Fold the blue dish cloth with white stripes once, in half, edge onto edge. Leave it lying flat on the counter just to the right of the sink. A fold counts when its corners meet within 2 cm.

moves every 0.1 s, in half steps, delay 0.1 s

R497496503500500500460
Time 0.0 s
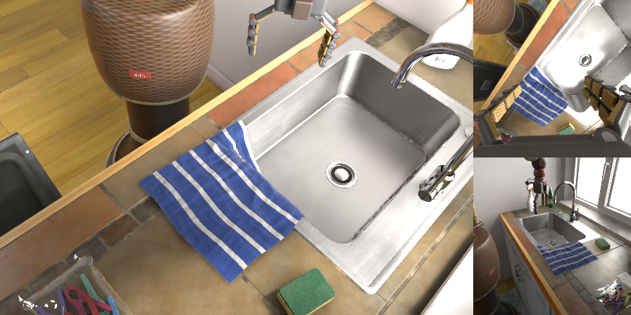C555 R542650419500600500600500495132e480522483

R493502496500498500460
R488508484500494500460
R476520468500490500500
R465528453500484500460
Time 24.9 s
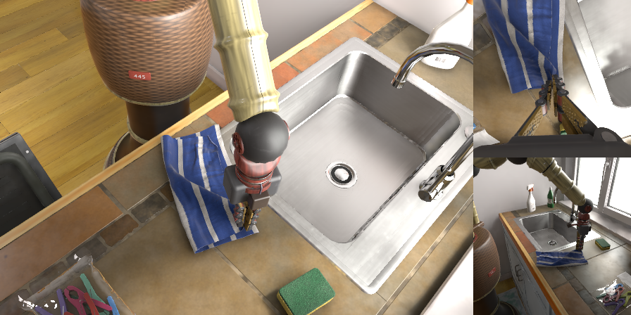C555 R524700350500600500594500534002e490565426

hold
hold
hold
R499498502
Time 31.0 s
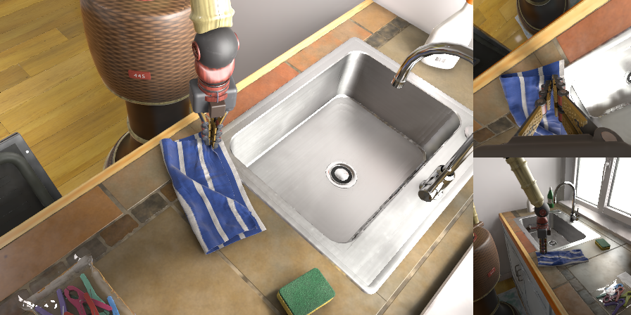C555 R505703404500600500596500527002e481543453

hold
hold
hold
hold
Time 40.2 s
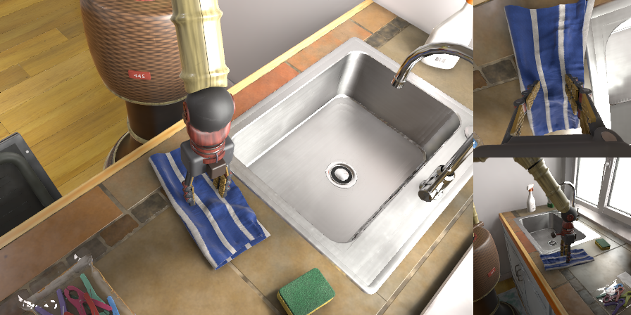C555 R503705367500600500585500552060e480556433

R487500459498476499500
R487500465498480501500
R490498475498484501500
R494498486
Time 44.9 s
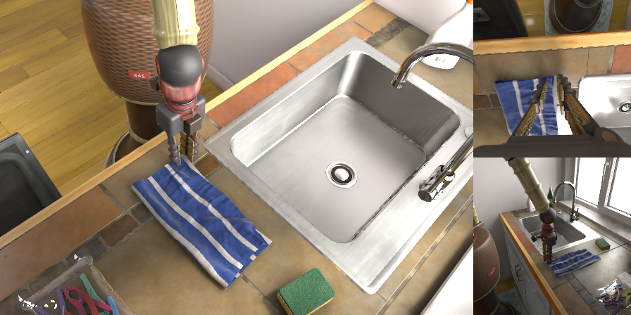C555 R489703390500600500572500569018e473545445

R488498492
R488498492
hold
R496496499
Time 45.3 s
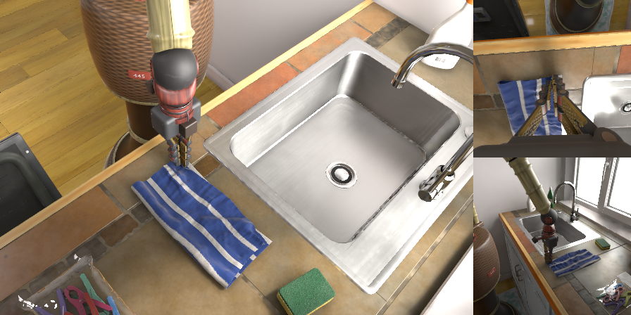C555 R487704389500600500572500569002e472546444

hold
hold
hold
R495484496
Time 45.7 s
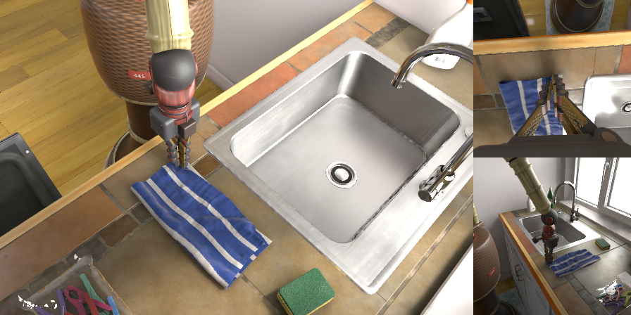C555 R487703388500600500572500569001e472546444

R491468489
R489450480
R488440476
R492432475
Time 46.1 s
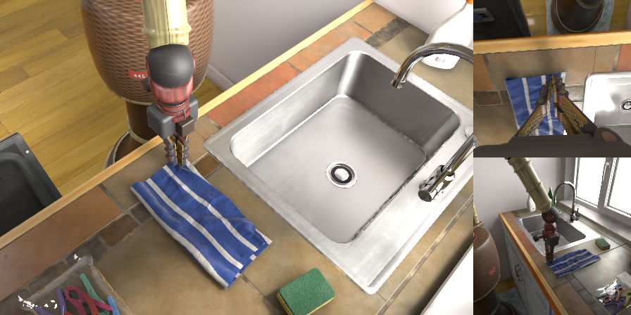C555 R485699386500600500572500569001e470543446

R497432481
R502438486
R504450493
R503470497
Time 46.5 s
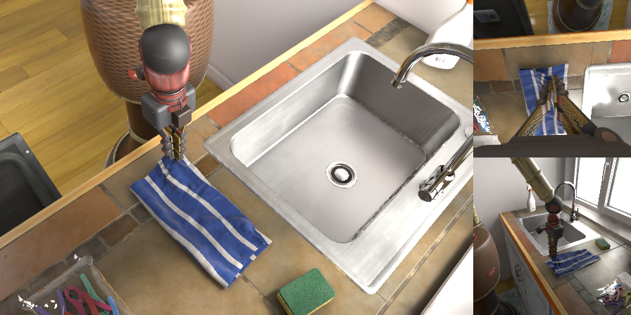C555 R485686381500600499572500569001e468538451

hold
hold
hold
hold
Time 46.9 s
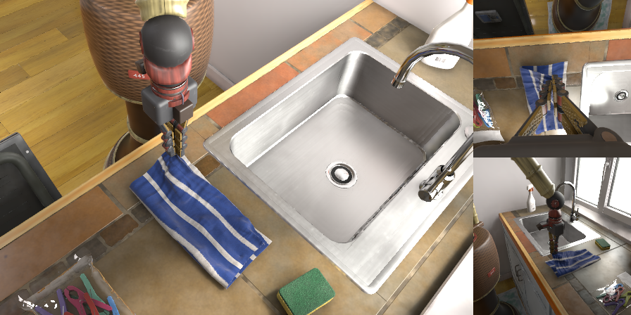C555 R486682381500600500572500569001e468536452

R506500516
R515504529
R520518541
R519532543
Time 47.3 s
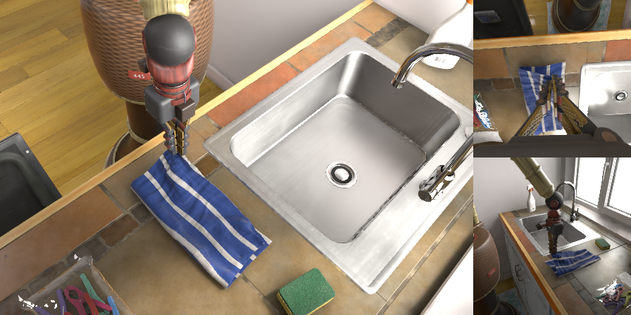C555 R487683383500600500572500569001e469536453

R514548539
R508554531
R502558523
R499554518
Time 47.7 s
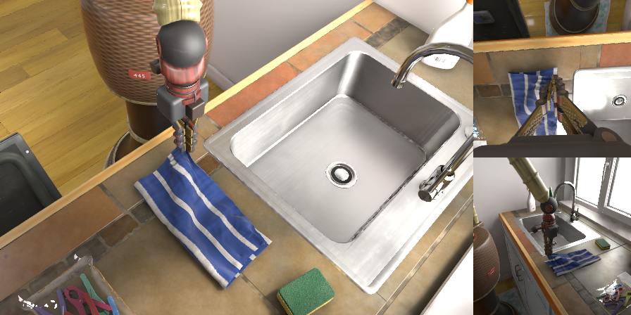C555 R490692390500600500572501569001e472539452

R499544512
R498530508
R498514506
hold
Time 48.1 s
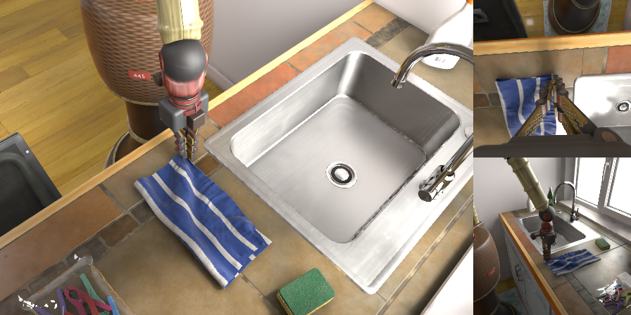C555 R491702393500600500572500569001e474544447

hold
hold
hold
hold
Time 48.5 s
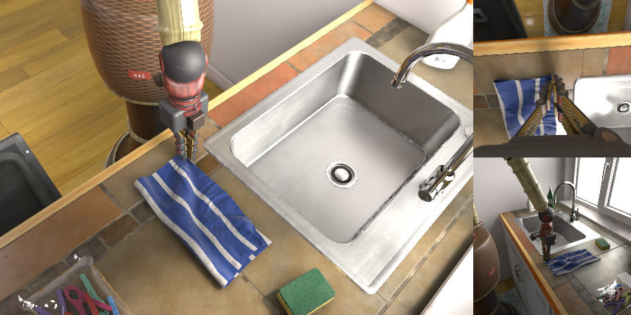C555 R491703393500600500572500569001e474544447

hold
R498496499
hold
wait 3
R505498505
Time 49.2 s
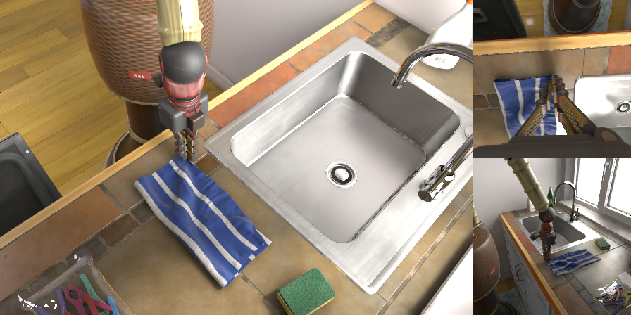C555 R491703392500600500572500569001e474544447

R510496509
R511496511
R507494510
R504496507
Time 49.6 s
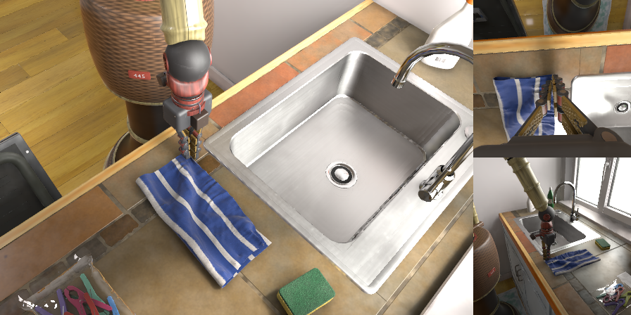C555 R493703394500600500572500569001e475544447

hold
hold
hold
R498498501500500500515
R499500504
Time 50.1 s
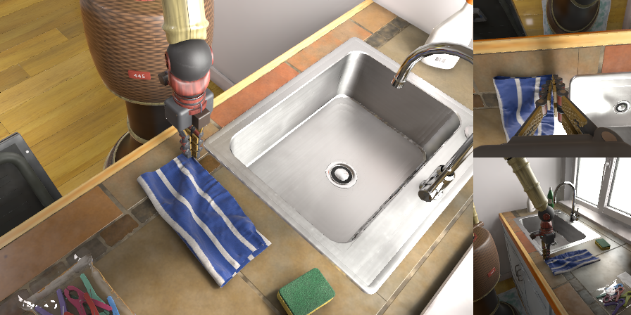C555 R493703394500600500572500569001e475544448

R502498507
R504496509
R502486507
R499476504
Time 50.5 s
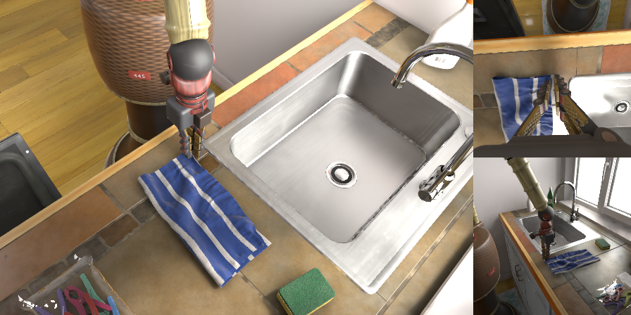C555 R494703395500600500572500569012e475544448

R493464496
R486462492
R475472485
R469486479
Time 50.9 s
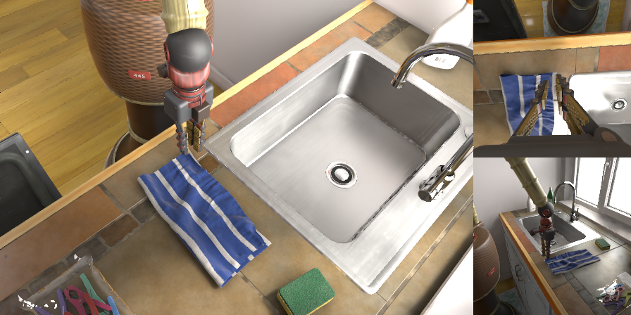C555 R492697394500600500572500569016e474541451

R470496479
R479496486
R489496495
hold
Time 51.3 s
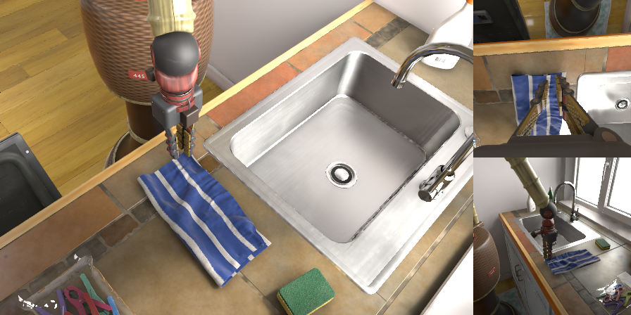C555 R487696390500600500572500569016e471541449

hold
hold
hold
R499510498501500496500
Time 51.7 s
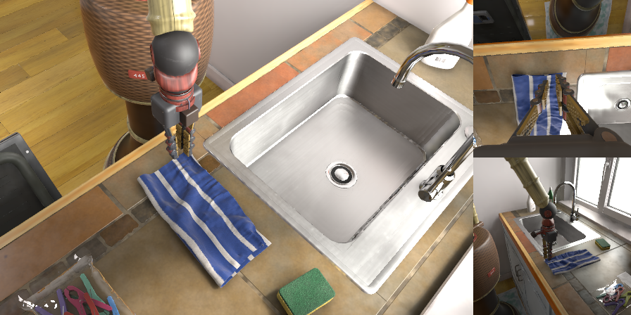C555 R487696390500600500572500569016e471541449

R502522494504500495500
R502534494505500495500
R503532497503500497500
R500528500
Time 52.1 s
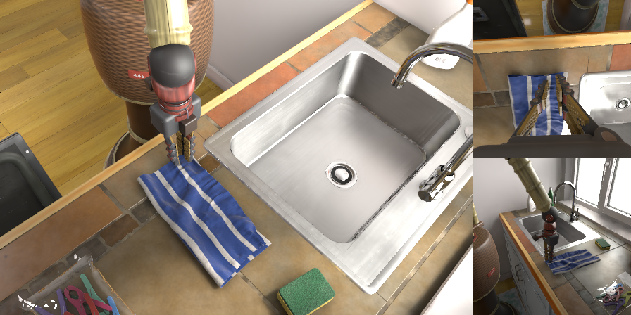C555 R488701389502600503572496569016e471544445

R499516502
R496508505
R499500504500500500528
R502500507
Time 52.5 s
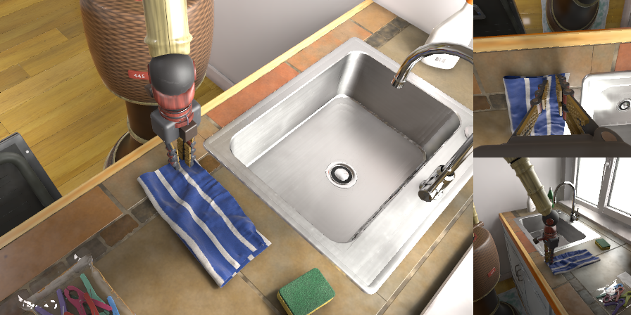C555 R488704388503600502572496569016e472547443

R506500510
R507500512
R506500514
R506500514
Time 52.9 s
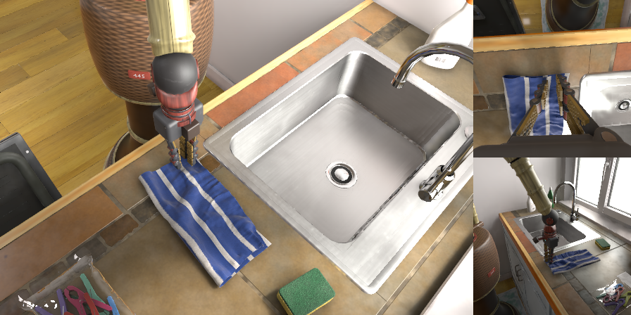C555 R490704389503600502572497569021e472546443

R505500512
hold
hold
hold
